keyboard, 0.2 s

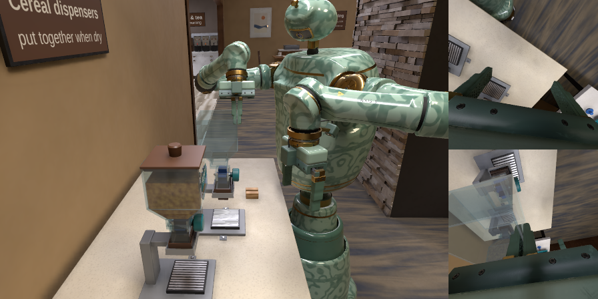R 34 253 886, -2 92 -40, 100 0 -5, 3. L 163 337 579, 0 100 0, 29 0 -96, 110. Base. Camera 1375, -1 37 93, 100 3 0

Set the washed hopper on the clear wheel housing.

R> d4 f13 s2 x3
